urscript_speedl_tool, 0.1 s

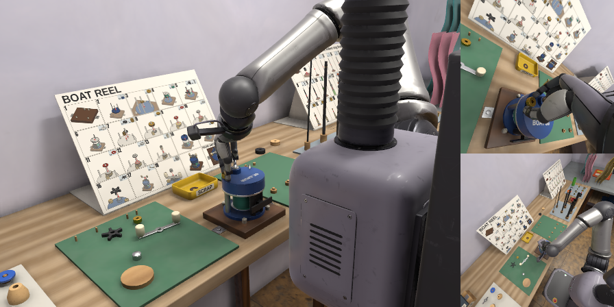R -26 319 747, 1 100 0, -23 0 97, 13, tips 13 21 104, 13 58 105, 5 37 60, -8 33 54. Base. Camera 429, -2 35 94, 100 5 0

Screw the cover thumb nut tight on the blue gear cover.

speedl(in_tool([-0.002, 0.005, -0.006, 0.01, 0.00, -1.97]), a=5)
rq_move(213)
set_thumb([0.000, 0.000, 0.000])
set_index([0.000, 0.000, 0.000])
set_middle([0.003, -0.002, 0.022])
set_ring([0.000, 0.000, 0.000])
set_base([0.000, 0.000, 0.00])
